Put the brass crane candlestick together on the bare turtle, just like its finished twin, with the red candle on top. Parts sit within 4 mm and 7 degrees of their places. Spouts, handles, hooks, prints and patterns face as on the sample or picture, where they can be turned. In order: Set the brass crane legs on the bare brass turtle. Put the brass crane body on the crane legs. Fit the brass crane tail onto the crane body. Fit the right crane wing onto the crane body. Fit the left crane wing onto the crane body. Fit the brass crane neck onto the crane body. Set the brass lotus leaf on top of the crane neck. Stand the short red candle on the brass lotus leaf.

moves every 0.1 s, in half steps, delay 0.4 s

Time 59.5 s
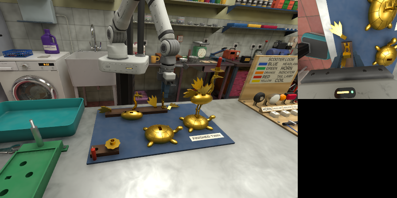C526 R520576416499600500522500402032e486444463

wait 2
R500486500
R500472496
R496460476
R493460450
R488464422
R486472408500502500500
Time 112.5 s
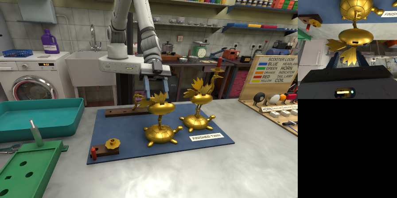C526 R507553358512564424597509523054e473444457

hold
hold
hold
hold
R500498500500500500524
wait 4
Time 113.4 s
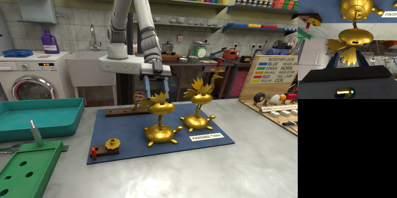C526 R507553358512564424597510524054e473444457

hold
hold
hold
hold
hold
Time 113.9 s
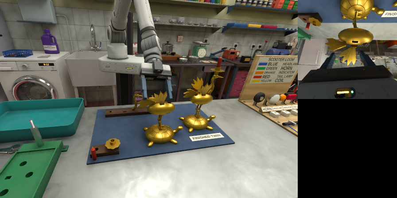C526 R507552357512564424597510524078e473443457

R498488504
R498474510
R496452520
R491444534504500500492
R481458556516502502500
R470484575526504505500
R468512579530506505500
R468532575532506505500
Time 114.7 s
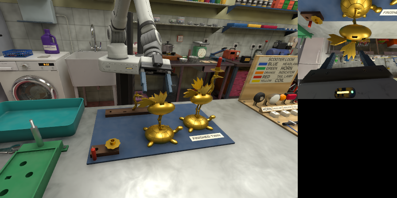C526 R507546360512564424597510524078e472440460

R473546571532506505500
R479550574532506507500
R486550576534506507500
R496552582536506507500
R508558590540508509500
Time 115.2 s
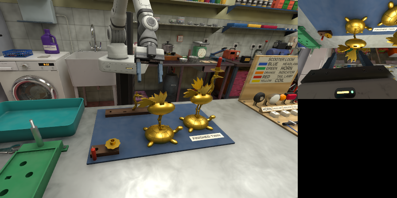C526 R500545379507580440597508522070e467430470

R522562596542508509500
R534562597540508509500
R536558587536508509500
R531554571532506507500
R521548550524504504500
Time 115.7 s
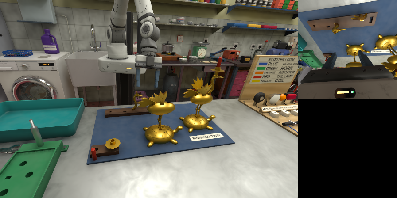C526 R498559400498595468598508518070e470430471

R507538526512502502500
R502524508
R500512500
hold
hold
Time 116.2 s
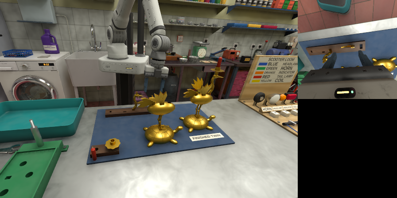C526 R506573418491599494598510515070e479438467

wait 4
R498512498
R496528498
R494548496
R494558496
R494552496
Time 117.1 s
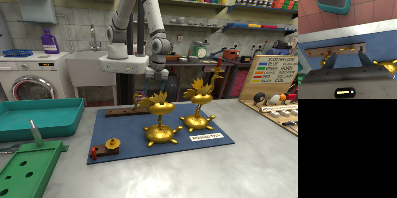C526 R506575418491599495598510515070e481440465

R496536498
R498516500
hold
hold
R500498500500502500460
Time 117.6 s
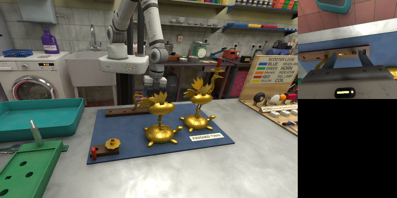C526 R504587417491599495598510515070e484447459

R500500500500502500460
R500500500500500500460
R500500500500500500460
R500500500500500500460
R500500500500500500490
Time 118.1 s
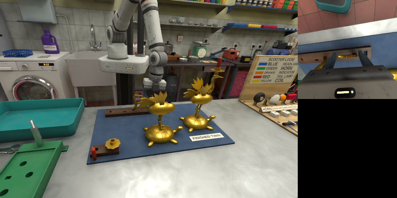C526 R504589417491599495598510515067e484448458

R500500500500500500490
R500500500500500500490
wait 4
R500486500
R500470500
R500450500
R500436500
R498426496
